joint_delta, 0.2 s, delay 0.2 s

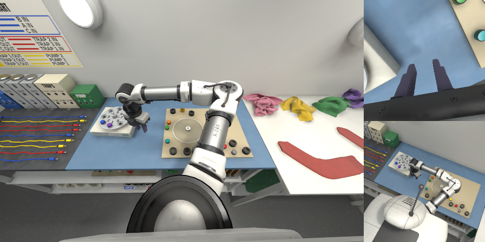R joints 32 98 -92 117 -84 85 -73, 634 194 87, 1 0 -100, -39 -92 0, 31. Torso joints 633. Base. Head -2 50. Camera 247 -3 600, 64 -2 -76, -3 -100 0

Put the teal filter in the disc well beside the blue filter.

R664496485613478483449500 E500500
